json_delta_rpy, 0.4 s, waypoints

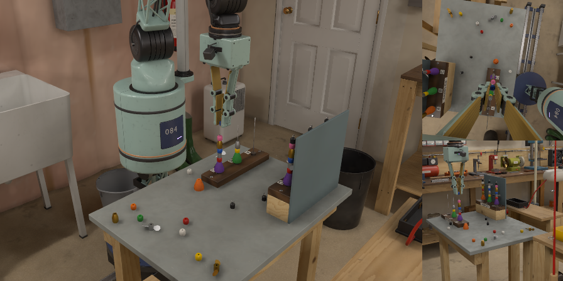R 562 -177 204, 0 -2 -100, -100 0 0, 15. Camera 1332 -1043 682, -62 66 -43, 73 69 1

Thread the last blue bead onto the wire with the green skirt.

{"arm": {"position": {"x": -1.5, "y": 65.4, "z": -6.5}, "rotation": {"roll": 1.3, "pitch": 0.2, "yaw": 0.1}, "grip": 0.06}}
